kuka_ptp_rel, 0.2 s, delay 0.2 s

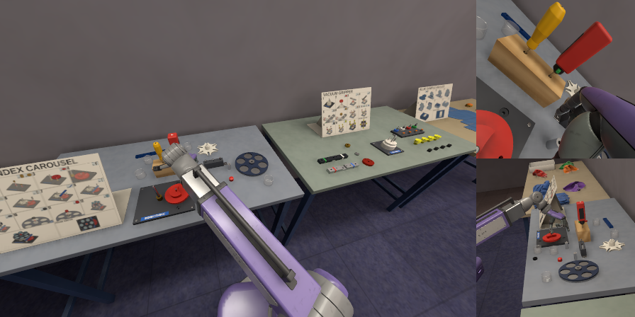R joints -40 104 74 -24 -76 30, 572 354 91, 1 -12 -99, 99 14 0, 48, tips 15 2 122, 16 93 122, 6 36 87, -9 31 78, -18 32 70. Torso joints 507. Base. Camera 39 166 644, 74 -6 -67, -8 -100 0

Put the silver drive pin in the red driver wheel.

PTP_REL {A1 2.33, A2 -0.27, A3 6.7, A4 0.93, A5 1.20, A6 -4.50}
GRIP(35.9)
SET_thumb({thumb_x 0.1, thumb_y 3.9, thumb_z -5.1})
SET_index({index_x -0.6, index_y -3.1, index_z -3.1})
